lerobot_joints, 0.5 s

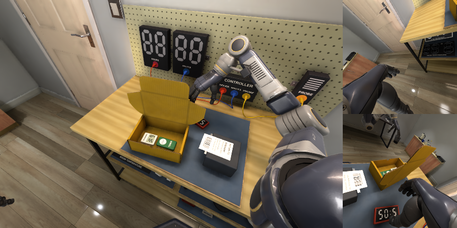R joints 56 78 -60 69 105 -103 -64, 491 -306 154, -6 1 -100, 15 99 0, 70, tips 15 4 125, 21 89 126, 4 89 125, -13 89 122, -28 91 109. L joints 104 30 -50 131 55 -109 -14, 303 378 89, 0 0 -100, -100 0 0, 96, tips 15 12 123, 21 -106 124, 4 -106 125, -13 -107 122, -28 -104 102. Torso joints 490. Base. Head -20 46. Camera 108 -28 553, 66 -24 -72, -34 -94 0
{"right_j1.pos": 56.3, "right_j2.pos": 78.4, "right_j3.pos": -60.4, "right_j4.pos": 68.5, "right_j5.pos": 104.8, "right_j6.pos": -102.6, "right_j7.pos": -64.1, "right_grip.pos": 73, "right_thumb_x.pos": 14.7, "right_thumb_y.pos": 4.4, "right_thumb_z.pos": 124.8, "right_index_x.pos": 21.1, "right_index_y.pos": 89.1, "right_index_z.pos": 125.6, "right_middle_x.pos": 3.9, "right_middle_y.pos": 89.1, "right_middle_z.pos": 125.2, "right_ring_x.pos": -12.7, "right_ring_y.pos": 89.2, "right_ring_z.pos": 121.7, "right_little_x.pos": -27.7, "right_little_y.pos": 90.5, "right_little_z.pos": 108.8, "left_j1.pos": 104.0, "left_j2.pos": 30.0, "left_j3.pos": -49.9, "left_j4.pos": 130.9, "left_j5.pos": 55.4, "left_j6.pos": -108.7, "left_j7.pos": -13.9, "left_grip.pos": 100, "left_thumb_x.pos": 15.0, "left_thumb_y.pos": 12.0, "left_thumb_z.pos": 123.1, "left_index_x.pos": 21.1, "left_index_y.pos": -105.7, "left_index_z.pos": 124.2, "left_middle_x.pos": 4.0, "left_middle_y.pos": -106.2, "left_middle_z.pos": 125.3, "left_ring_x.pos": -12.6, "left_ring_y.pos": -106.9, "left_ring_z.pos": 121.5, "left_little_x.pos": -28.2, "left_little_y.pos": -104.4, "left_little_z.pos": 102.2, "t1.pos": 489.9, "forward.pos": 0.0, "left.pos": 0.0, "turn_left.pos": 0.0, "pan.pos": -19.8, "tilt.pos": 45.7}

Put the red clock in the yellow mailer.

{"right_j1.pos": 44.7, "right_j2.pos": 79.9, "right_j3.pos": -68.9, "right_j4.pos": 47.4, "right_j5.pos": 105.8, "right_j6.pos": -110.9, "right_j7.pos": -90.4, "right_grip.pos": 72, "right_thumb_x.pos": 14.8, "right_thumb_y.pos": 4.4, "right_thumb_z.pos": 124.8, "right_index_x.pos": 21.1, "right_index_y.pos": 88.7, "right_index_z.pos": 125.5, "right_middle_x.pos": 3.9, "right_middle_y.pos": 89.3, "right_middle_z.pos": 125.2, "right_ring_x.pos": -12.7, "right_ring_y.pos": 89.4, "right_ring_z.pos": 121.7, "right_little_x.pos": -27.8, "right_little_y.pos": 90.9, "right_little_z.pos": 108.6, "left_j1.pos": 104.2, "left_j2.pos": 29.7, "left_j3.pos": -50.1, "left_j4.pos": 130.9, "left_j5.pos": 55.1, "left_j6.pos": -108.6, "left_j7.pos": -14.3, "left_grip.pos": 100, "left_thumb_x.pos": 15.0, "left_thumb_y.pos": 12.0, "left_thumb_z.pos": 123.1, "left_index_x.pos": 21.1, "left_index_y.pos": -105.7, "left_index_z.pos": 124.2, "left_middle_x.pos": 4.0, "left_middle_y.pos": -106.2, "left_middle_z.pos": 125.3, "left_ring_x.pos": -12.6, "left_ring_y.pos": -106.9, "left_ring_z.pos": 121.5, "left_little_x.pos": -28.2, "left_little_y.pos": -104.4, "left_little_z.pos": 102.2, "t1.pos": 491.1, "forward.pos": -0.1, "left.pos": -0.1, "turn_left.pos": 0.0, "pan.pos": -19.7, "tilt.pos": 45.7}
